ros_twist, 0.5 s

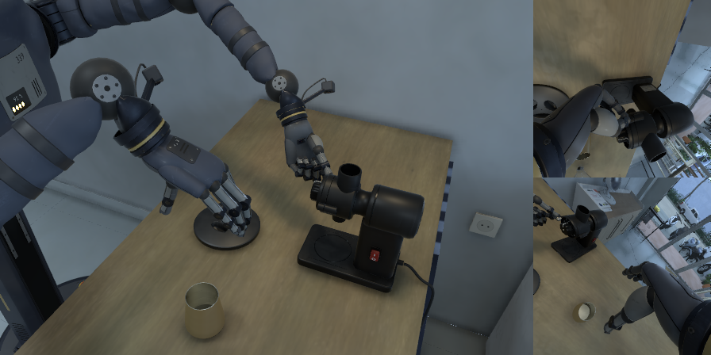R 568 -251 287, 0 0 -100, 100 0 0, 96, tips 15 -12 123, 21 106 124, 4 106 125, -13 107 122, -28 104 102. L 744 27 168, 51 -85 -14, -6 -19 98, 0, tips 17 -40 123, 17 -51 124, 6 -43 71, -10 -40 63, -21 -39 57. Base. Camera 730 -697 717, -12 78 -61, 99 16 1

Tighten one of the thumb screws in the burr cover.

right_twist: {linear: {x: 0.000, y: 0.000, z: 0.000}, angular: {x: 0.00, y: 0.00, z: 0.00}}
right_gripper: {position: 0.096}
right_thumb: {thumb_x: 0.000, thumb_y: 0.000, thumb_z: 0.000}
right_index: {index_x: 0.000, index_y: 0.000, index_z: 0.000}
right_middle: {middle_x: 0.000, middle_y: 0.000, middle_z: 0.000}
right_ring: {ring_x: 0.000, ring_y: 0.000, ring_z: 0.000}
right_little: {little_x: 0.000, little_y: 0.000, little_z: 0.000}
left_twist: {linear: {x: 0.000, y: 0.000, z: 0.001}, angular: {x: 0.37, y: -0.10, z: -0.01}}
left_gripper: {position: 0.000}
left_thumb: {thumb_x: 0.000, thumb_y: 0.009, thumb_z: 0.004}
left_index: {index_x: -0.001, index_y: -0.010, index_z: 0.005}
left_middle: {middle_x: 0.001, middle_y: 0.000, middle_z: -0.003}
left_ring: {ring_x: 0.000, ring_y: 0.000, ring_z: -0.003}
left_little: {little_x: -0.001, little_y: 0.000, little_z: -0.003}
cmd_vel: {linear: {x: 0.000, y: 0.000}, angular: {z: 0.000}}
